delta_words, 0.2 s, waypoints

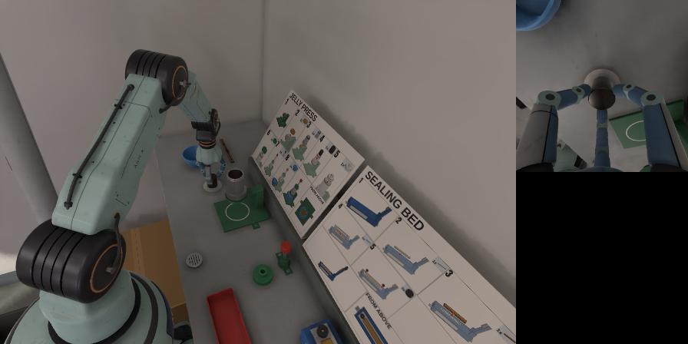R -171 760 835, -1 100 -1, 86 0 -51, 38, tips 0 -27 147, 23 13 147, -24 14 147. Base. Camera 1571, 1 66 75, 100 -1 0

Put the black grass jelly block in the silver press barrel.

R up 17 near 1 ccw 1 close 16t500505499i492496497m507496498 B500500500
